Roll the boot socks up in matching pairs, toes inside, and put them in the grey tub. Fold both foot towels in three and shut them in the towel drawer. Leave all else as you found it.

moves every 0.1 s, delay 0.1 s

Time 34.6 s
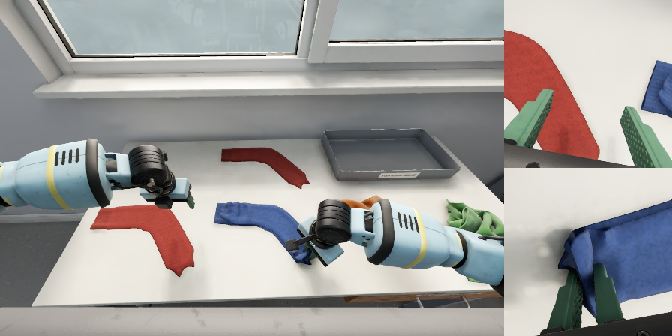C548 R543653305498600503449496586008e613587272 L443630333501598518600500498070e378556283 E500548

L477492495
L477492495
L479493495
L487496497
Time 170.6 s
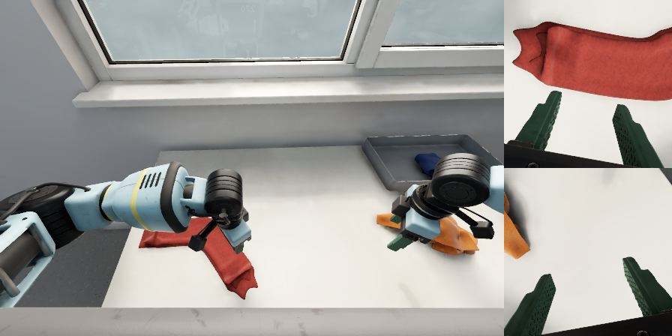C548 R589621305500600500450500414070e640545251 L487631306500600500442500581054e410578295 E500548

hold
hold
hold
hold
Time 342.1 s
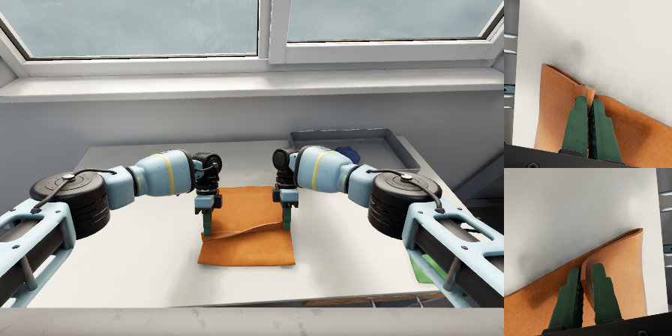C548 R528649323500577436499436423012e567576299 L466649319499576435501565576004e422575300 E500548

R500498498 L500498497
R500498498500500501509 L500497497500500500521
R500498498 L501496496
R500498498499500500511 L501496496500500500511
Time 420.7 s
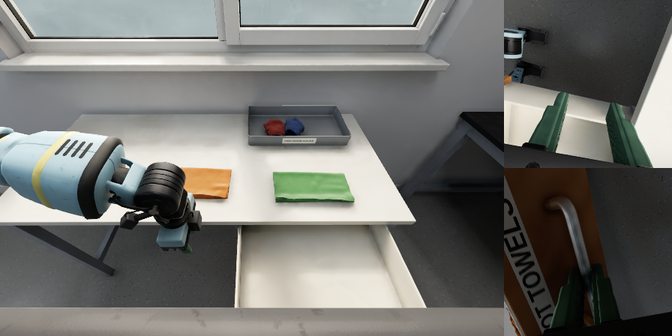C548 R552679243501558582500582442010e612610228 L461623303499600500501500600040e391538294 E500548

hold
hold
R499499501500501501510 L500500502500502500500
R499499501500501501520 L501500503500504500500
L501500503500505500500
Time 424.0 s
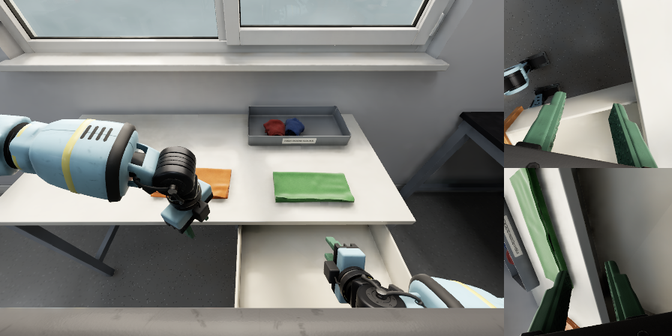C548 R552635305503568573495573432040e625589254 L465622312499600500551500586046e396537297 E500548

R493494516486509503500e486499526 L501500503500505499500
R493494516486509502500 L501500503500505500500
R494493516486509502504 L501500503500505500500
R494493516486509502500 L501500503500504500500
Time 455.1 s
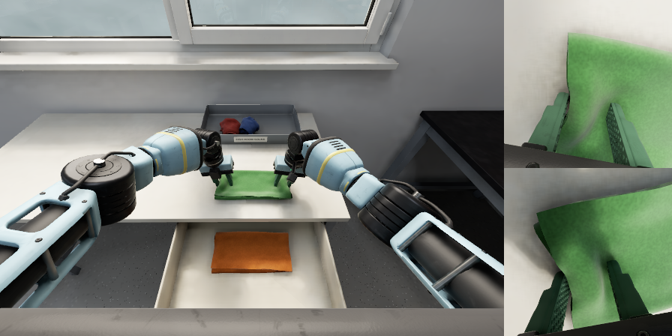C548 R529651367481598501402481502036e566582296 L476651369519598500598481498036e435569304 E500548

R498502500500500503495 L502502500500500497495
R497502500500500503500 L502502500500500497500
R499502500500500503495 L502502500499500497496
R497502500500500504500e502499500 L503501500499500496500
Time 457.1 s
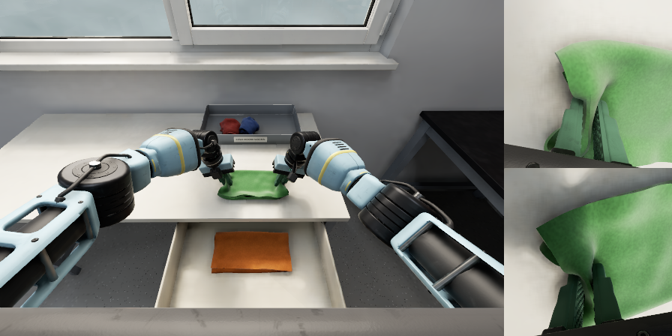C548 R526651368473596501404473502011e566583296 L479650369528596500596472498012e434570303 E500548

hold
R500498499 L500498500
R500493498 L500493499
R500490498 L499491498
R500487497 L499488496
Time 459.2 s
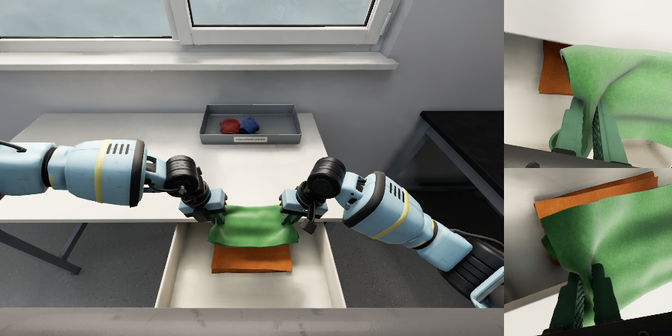C548 R525637317472596501404472502011e603597272 L476637319528596500596472498011e395552296 E500548

R500516469 L499516468
R500516468 L499516468
R499515468e509506483 L500515468
R499516469e509505484 L500516469
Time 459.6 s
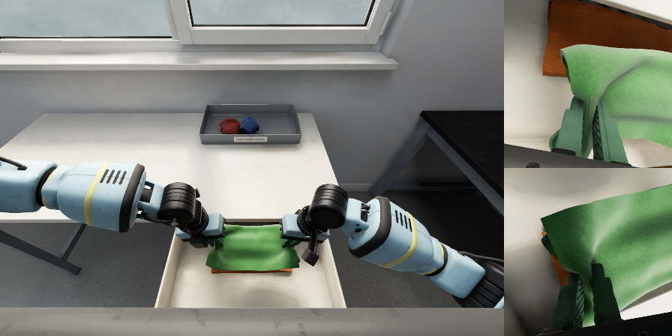C548 R525644304472596500404472502011e607600264 L476644305528596500596472498011e393557294 E500548

R500520472 L499520472
R500525475 L499525476
R500526478 L499527477
R500527478 L500527478
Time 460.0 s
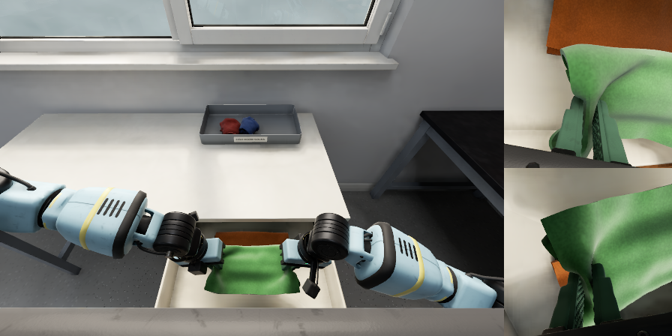C548 R524654292472596500404472502011e609604256 L476653294528596500596472498011e393566292 E500548

R500526478 L500526478e504520495
R500525478 L499524479
R500515487 L499515487
hold
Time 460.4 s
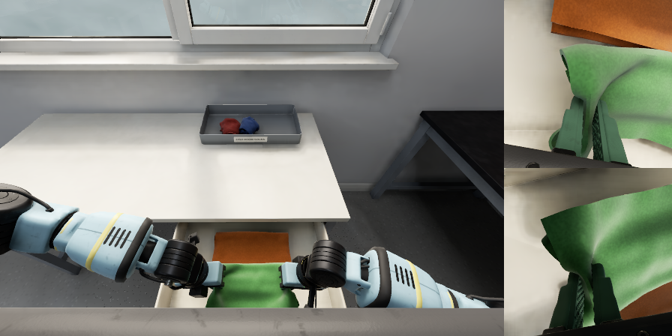C548 R524665283473596500404473502011e609607250 L475664284527596500596473498011e394573289 E500548

L500500500
R501500500
hold
hold
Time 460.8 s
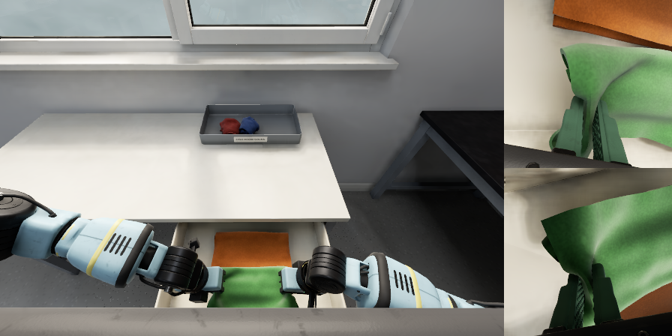C548 R524665283473596500404473502011e609606250 L476664284528596500596472498011e394573289 E500548

hold
R500510498 L500509498
R500519496 L500519495
R500523494 L500523493
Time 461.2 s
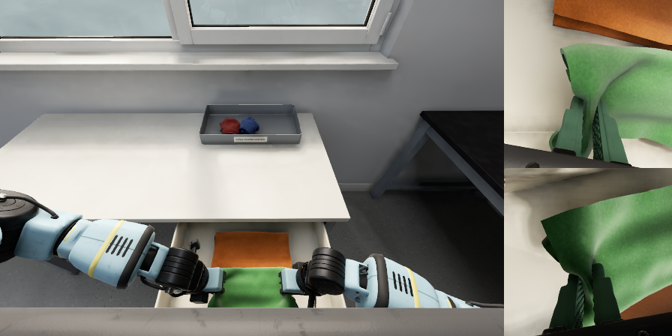C548 R524668282473596500404473502011e609607249 L476667284527596500596473498011e394574289 E500548

R500522495 L501521495
R500519497501500500500 L500518496
R500516498 L500516498
R500514499 L500515499
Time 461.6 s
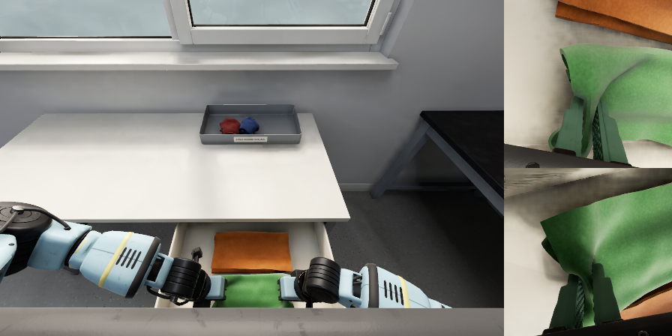C548 R524678280473596501404473502011e607609246 L476677282527596500596473498011e397582287 E500548

R500513499 L500514499
R500511500 L500511500
R500508500 L500508500
R500507500 L499506500
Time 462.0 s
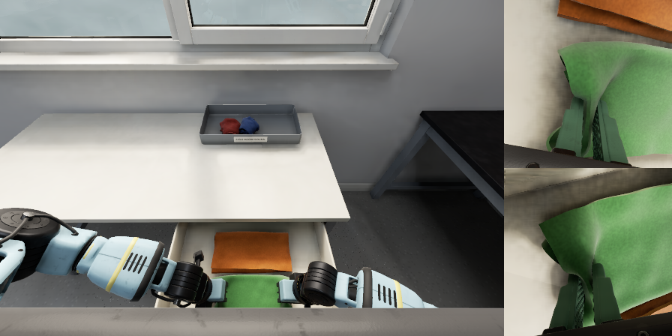C548 R524682280473596501404473502011e606611245 L476682281527596500596473498011e398584286 E500548

R500506500 L499506500
R500504500 L500504500
hold
hold
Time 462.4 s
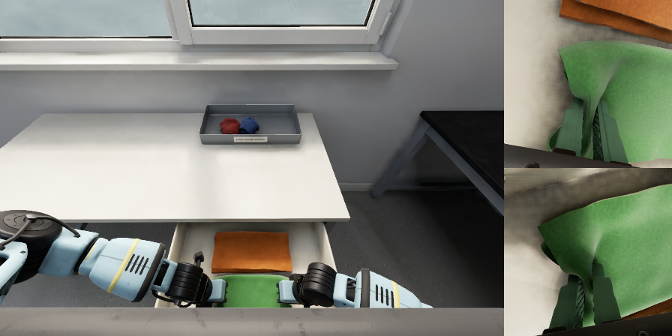C548 R524684280472596501404472502010e605611245 L476683282528596500596472498011e398585286 E500548

hold
R502501500500500500510 L498501500500500500510
R504501500499500499518 L496501500499500501517
R505501500499500497500e500498505 L495501500499500504500
R505501501500500494509 L495500500500500506510
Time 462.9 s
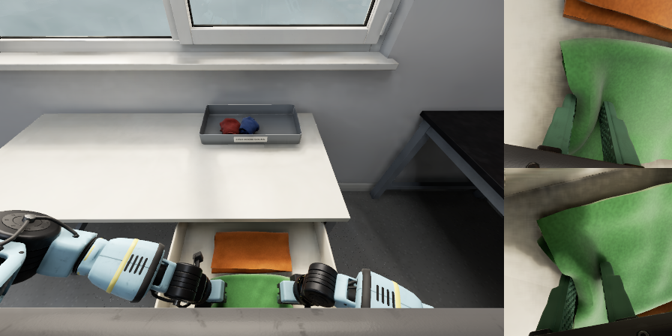C548 R526684280473596500404473502029e606610246 L475683281526596499596474499028e398585286 E500548

R506501500500500492500 L494500500501500507500
R506500500500500493510 L494500500500500507510
R506500500500500494500 L495500501500500506500
R506500500500500495510 L495500501500500505510e506497506
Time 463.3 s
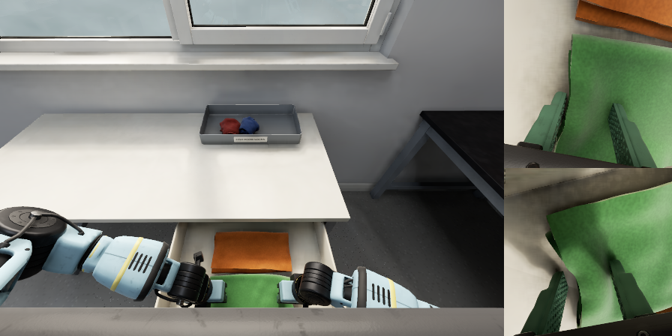C548 R528684280483599500401483502048e604611247 L472683281517599499599483498048e401584288 E500548

R506500500500500496500 L494500500500500504500
R506500500500500497508 L494500500500500503508
R505500500500500497500 L495500500500500503500
R504499500 L496498500
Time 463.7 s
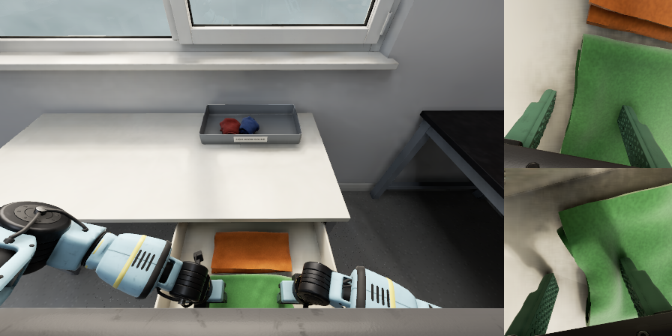C548 R531684280489599500401489502066e604611248 L470683281511599500599489499066e402583289 E500548

R503494500500500499500 L497493500
R502489500 L498489500
R500486500 L500486500
R500484500500500500497 L500484501500500500497
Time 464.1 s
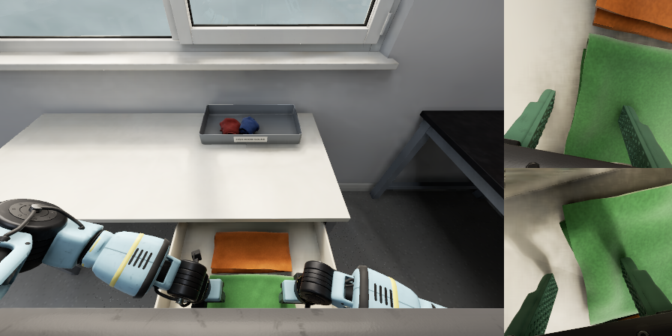C548 R532681280490599500401490502066e606610248 L469680281510599500599490498066e400581289 E500548

R500475502 L500475502
R500465504 L501465503
R500460505e506490512 L501460505
R500461505500499500493e504490514 L499461506500500501496
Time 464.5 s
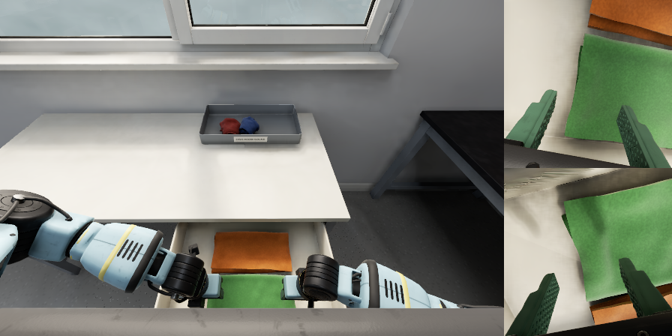C548 R532668281490599500401490502063e608607251 L469667282510599500599490498063e397573291 E500548

R501463507500493498500e501490517 L494464508499497502500
R503466509500487496495e499490521 L488468510499494504500
R504467511501485495500e498488523 L485469512500492505500
R504468510501485495494 L485469512500492505496
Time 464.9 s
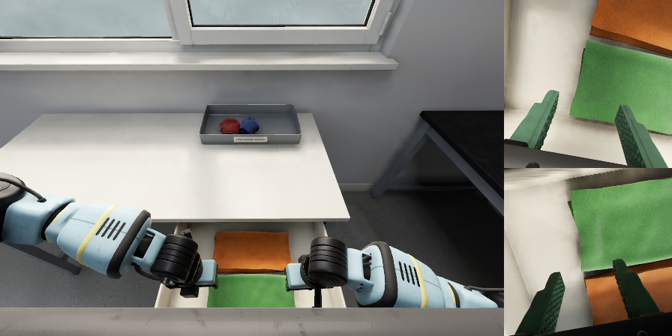C548 R532653284493600500401493489051e608602259 L465652286506600500600494504059e392562292 E500548

R503466510500485496500 L485468512499492504500
R503469509500486496500 L486471511499493504500e491476499
R502481506500491497500 L491482507500496503500
hold
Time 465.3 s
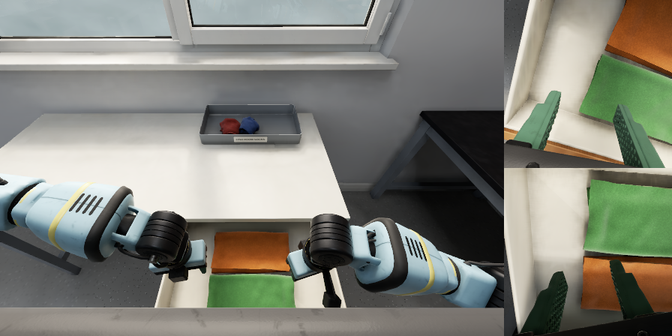C548 R534639288500600500405500469045e607598267 L459639291500600500599500515055e388553292 E500548

hold
R500500500500500500500
B499500500
L500500500 B492502500
B478505500
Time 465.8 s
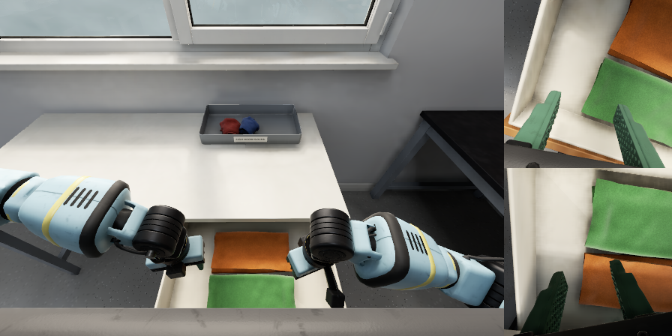C548 R534638288500600500405500467045e607597266 L459638291500600500599500515055e388553291 E500548

L500499498500500500500 B463509500
B452511500
B446513500
B447512500
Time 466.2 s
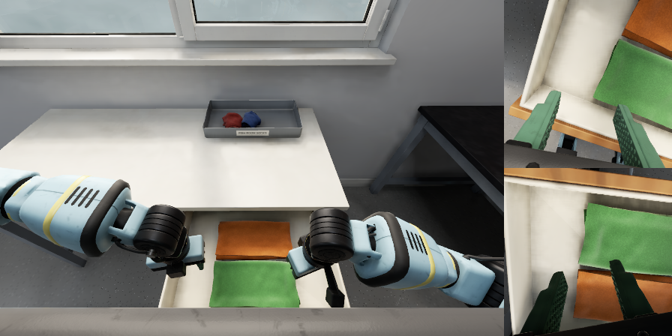C548 R534638289500600500405500467045e606598264 L459638291500600500599500515055e388553289 E500548

B455511499
B466508499
B481505500
hold
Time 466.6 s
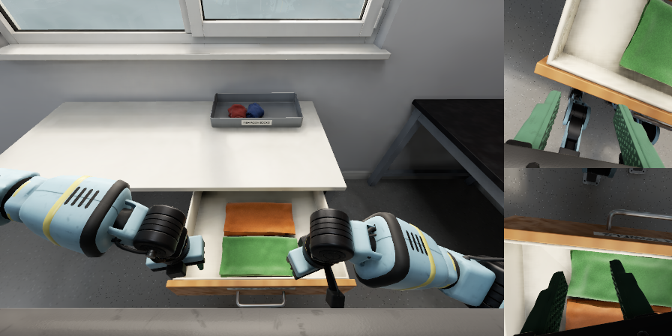C548 R534638289500600500405500468045e607598268 L459638292500600500599500515055e389553292 E500548

hold
hold
hold
hold
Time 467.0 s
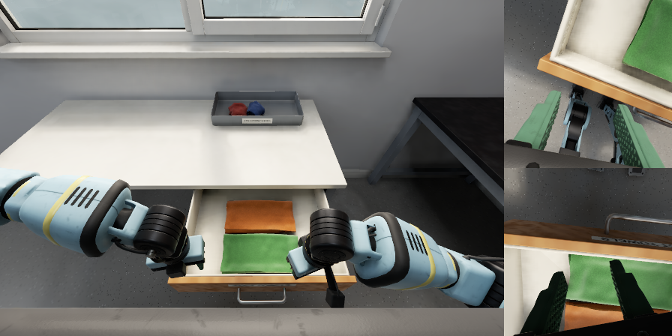C548 R534639288500600500405500468045e607597267 L459638291500600500599500515055e388553291 E500548

hold
hold
hold
hold
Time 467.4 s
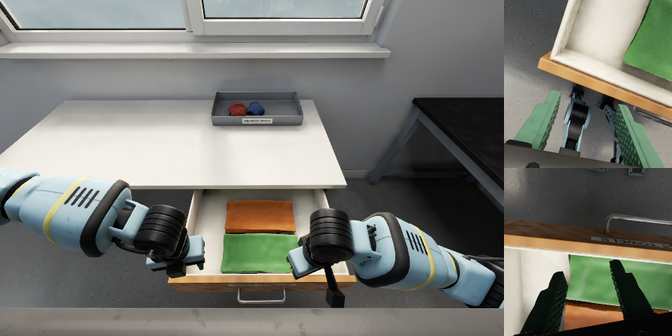C548 R534638289500600500405500468045e607597267 L459638291500600500599500515055e388553292 E500548

R497501496502493497500e496496508
R494503493504486494497e492493516
R492503492505484494500e489495516
R491503492505484494500e487495516
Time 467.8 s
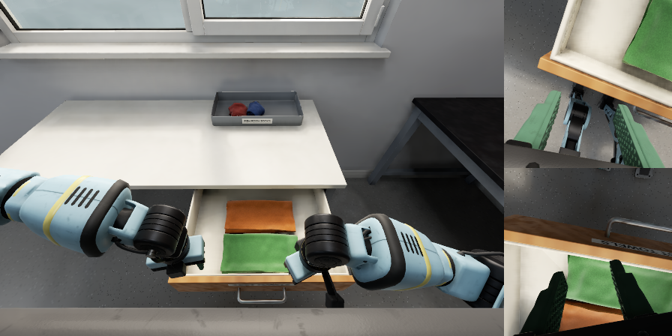C548 R532639287506600504411507455042e604596272 L459638291500600500599500515055e388553292 E500548

R492503492505484493500e486492518
R492503492505484493500e485489520
R492503492505484494500e484489520
R492502492505484494496e482489520
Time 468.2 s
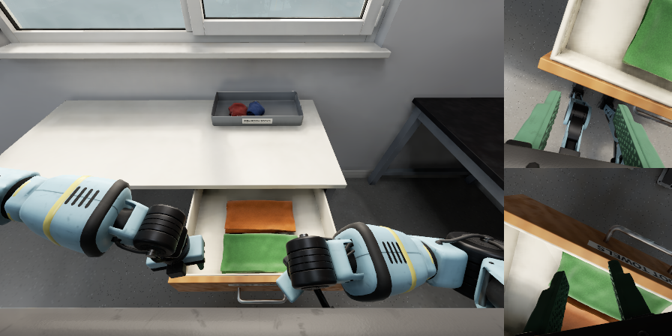C548 R529641284513598514425519436042e597592281 L459638291500600500599500515055e389553292 E500548

R492502492505484493500e479489520
R491503492506484494497e476488520
R490507493507486495500e476489518
R490510493508487496500e475492514
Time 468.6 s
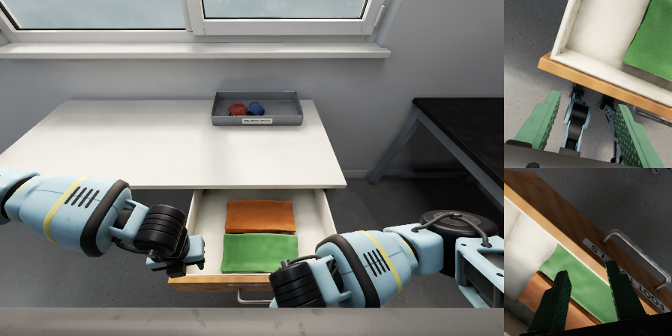C548 R525642280518595527445532423037e587587289 L459638291500600500599500515055e389553292 E500548

R489510494508487497500e476498509
R489511494508487498500e478504504
R489511493509487497497
R489510493509487497500
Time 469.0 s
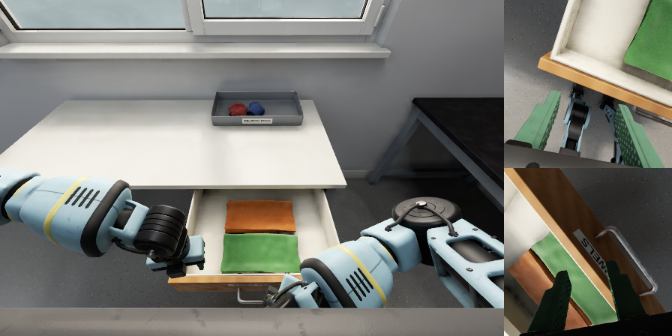C548 R521647278516590542462544419034e577588292 L459638291500600500599500515055e388553292 E500548

R488511493509487497500
R488511493508487498500
R488510493508486498500
R489510493509487497500
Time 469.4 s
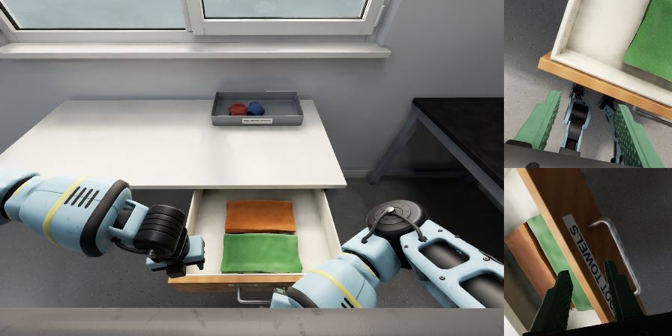C548 R516651275511583554478555419034e570590291 L459638291500600500599500515055e388553292 E500548

R488511493509487497497
R488513493509488497497
R491523498510492498500e478510491
R493534503511497500500e487520483
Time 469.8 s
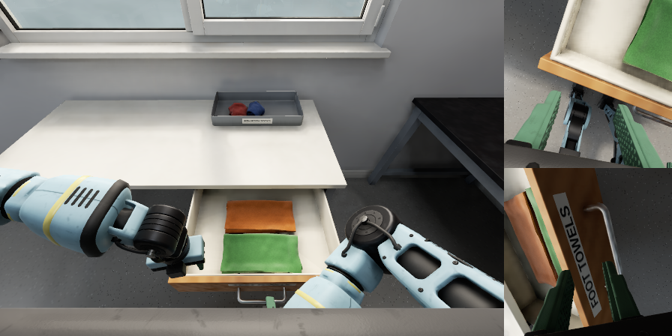C548 R510657272502574568498568426031e557594289 L459638291500600500599500515055e389553292 E500548

R493540505511500501500e500532472
R494538505510501500500e508535467
R497528510508500500500e512524475
R499517514505500500497e513513486
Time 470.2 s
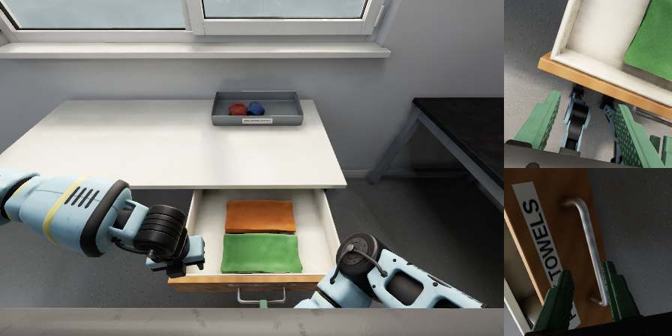C548 R508671274502563578499578437031e557605279 L459638291500600500599500515055e388553292 E500548

R501512517503500500500e513508491
R501511515503500500500e511506492
R501506510e507504495
R500502503
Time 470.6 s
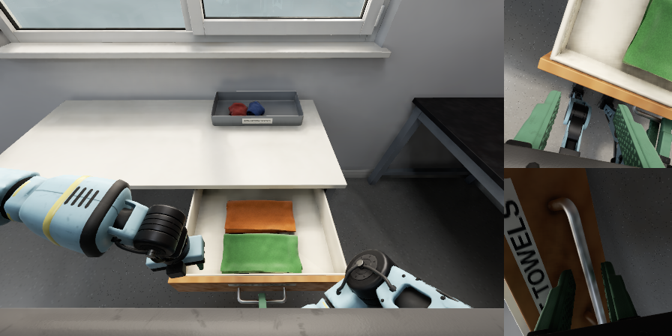C548 R508678281502558582499582442028e562609274 L459638291500600500599500515055e388553292 E500548

hold
hold
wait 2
R500500500500500500491
hold
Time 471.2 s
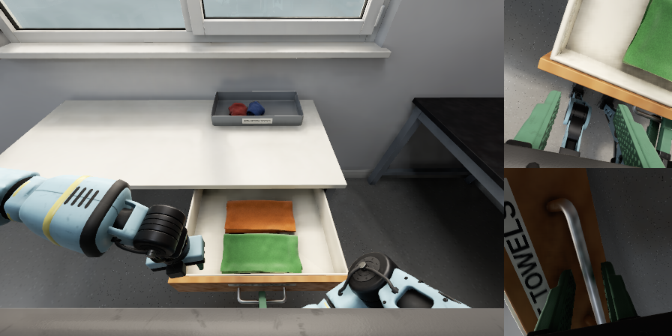C548 R508678282502557582499582443028e563610273 L459638291500600500599500515055e388553292 E500548

hold
hold
R500500500500500500491
hold
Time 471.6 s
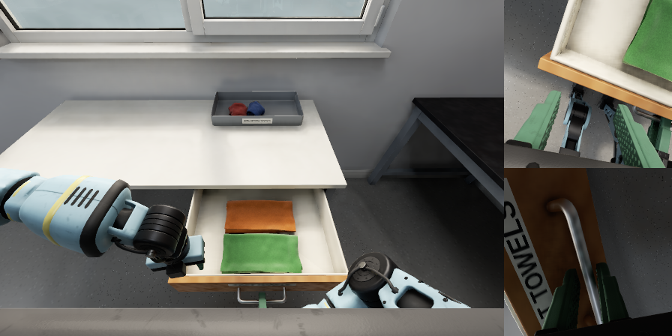C548 R508679281502558582499582442010e563610273 L459638291500600500599500515055e388553292 E500548

hold
hold
R500499501500500500489
hold
hold
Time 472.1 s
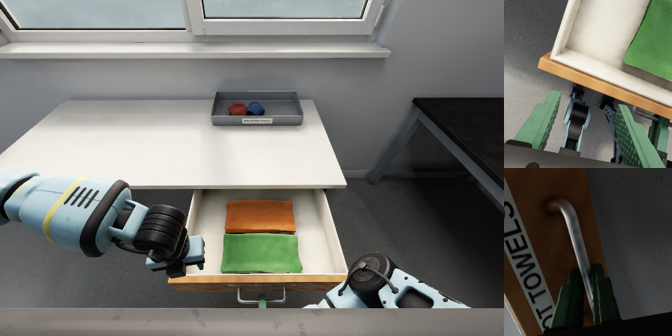C548 R508679281502558582500582442010e563609273 L459638291500600500599500515055e388553292 E500548

hold
R500499504
R500499508e505499501
R500499516501500501500e510499501
R500499524e513499501
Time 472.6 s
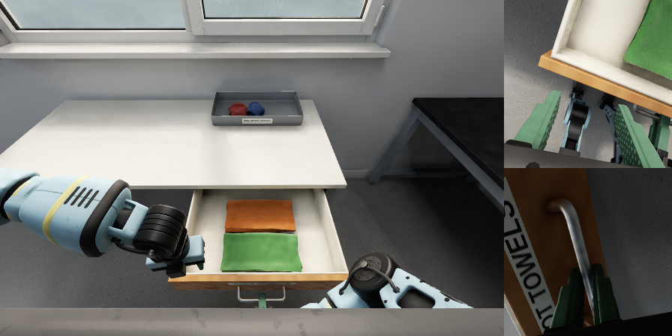C548 R508679284502558581500581442010e565610274 L459638291500600500599500515055e388553292 E500548

R500499532e515498501
R500499537e512495505
R500499540
R499499541
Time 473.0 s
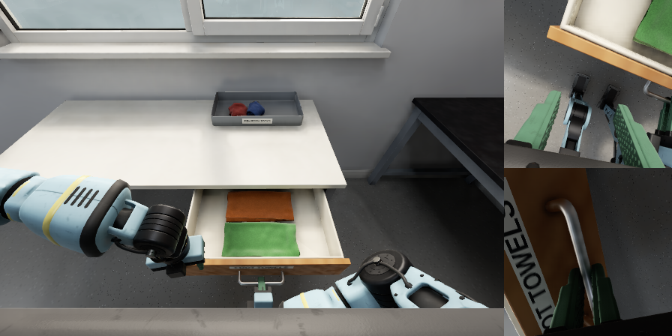C548 R508679295501558581500581442010e568609274 L459638291500600500599500515055e388553292 E500548

R499499541
R499499541e500488512
R499500541e498488512
R499500541e498490511
